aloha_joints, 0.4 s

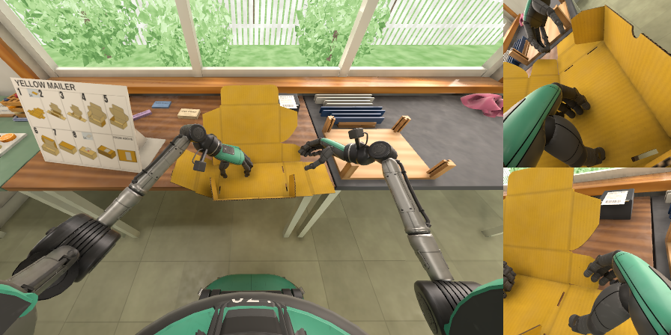R joints 14 28 0 98 67 -64 14, 521 -196 846, -6 71 -70, 100 4 -4, 62, tips 15 8 124, 21 85 125, 4 85 125, -13 86 122, -27 89 109. L joints 39 24 -38 87 66 -76 -51, 489 55 797, 0 0 -100, -12 99 0, 62, tips 15 -8 125, 21 -85 125, 4 -85 125, -12 -86 122, -27 -88 109. Torso joints 254. Base. Head 0 45. Camera 126 -1 1300, 62 0 -79, -1 -100 0
[0.684, 0.427, -0.662, 1.527, 1.159, -1.325, -0.886, 0.65, 0.015, -0.008, 0.125, 0.021, -0.085, 0.125, 0.004, -0.085, 0.125, -0.012, -0.086, 0.122, -0.027, -0.088, 0.109, 0.243, 0.486, -0.004, 1.702, 1.166, -1.121, 0.244, 0.65, 0.015, 0.008, 0.124, 0.021, 0.085, 0.125, 0.004, 0.085, 0.125, -0.013, 0.086, 0.122, -0.027, 0.089, 0.109, 0.254, 0.000, 0.000, 0.000, -0.007, 0.793]

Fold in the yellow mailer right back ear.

[0.679, 0.422, -0.669, 1.502, 1.153, -1.319, -0.896, 0.66, 0.015, -0.011, 0.125, 0.021, -0.086, 0.125, 0.003, -0.090, 0.127, -0.012, -0.086, 0.122, -0.027, -0.089, 0.109, 0.517, 0.482, -0.199, 1.458, 0.947, -1.156, 0.256, 0.65, 0.016, 0.008, 0.124, 0.021, 0.086, 0.125, 0.004, 0.086, 0.125, -0.013, 0.086, 0.122, -0.028, 0.090, 0.109, 0.253, 0.000, 0.000, 0.000, -0.007, 0.793]
